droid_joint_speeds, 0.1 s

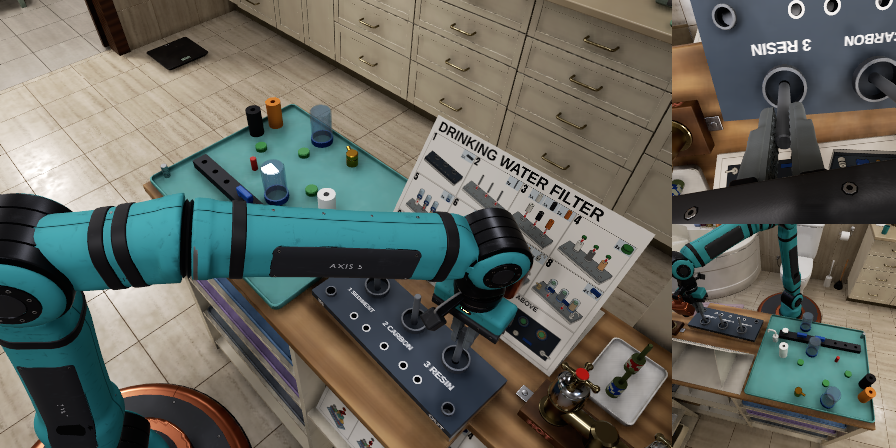R joints 50 7 96 0 77 -40, 488 -503 120, 0 0 -100, 17 99 0, 11. Camera 48 -571 844, 55 38 -74, 54 -84 -3

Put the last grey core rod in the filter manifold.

[0.00, 0.00, 0.03, 0.00, -0.03, 0.00, 1.00]
